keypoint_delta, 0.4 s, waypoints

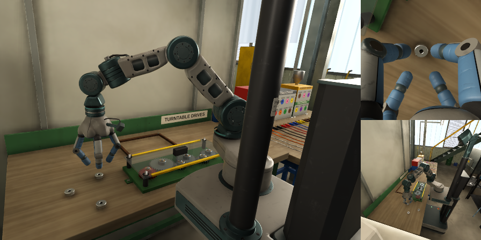R -260 370 684, 1 100 0, -92 1 -39, 48, tips 0 -34 157, 34 0 158, 0 34 157, -34 0 158. Base. Camera 443, 2 30 96, 100 -6 0

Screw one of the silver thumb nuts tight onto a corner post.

R499515500502501502494500498t500500499i499500499m500499500r501500499
